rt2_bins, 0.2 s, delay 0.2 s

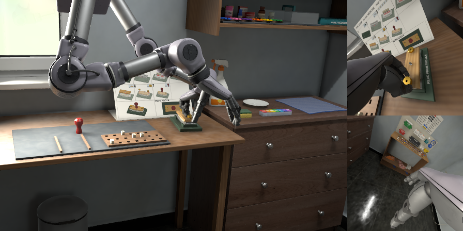R 385 -347 1072, 0 0 -100, 100 0 0, 96, tips 15 -12 123, 26 105 124, 5 106 125, -16 106 122, -40 102 103. L 458 344 876, -1 -1 -100, 58 -82 0, 20, tips 15 -27 125, 22 -64 126, 5 -62 126, -11 -40 66, -27 -38 60. Base. Camera 81 -1423 1413, 16 94 -29, 99 -15 6

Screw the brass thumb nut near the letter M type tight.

0 128 128 128 128 128 128 0 128 128 128 128 128 128 128 128 128 128 128 128 128 128 128 128 127 128 128 128 44 246 128 128 128 128 130 127 128 129 127 128 128 127 128 128 127 128 128 128
